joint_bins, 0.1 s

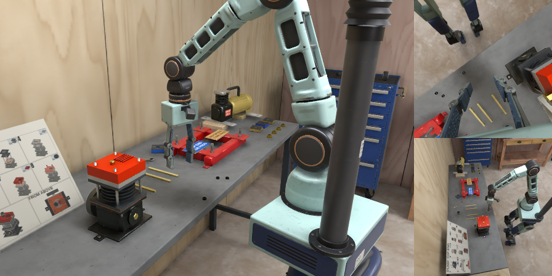R joints -2 15 6 116 -2 49 17, 443 53 167, 1 0 -100, 13 99 0, 61. Torso joints 396. Base. Camera -294 757 605, 62 -70 -34, -74 -67 2

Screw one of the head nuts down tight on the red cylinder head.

133 130 129 133 127 121 110 105 128 128 128 128
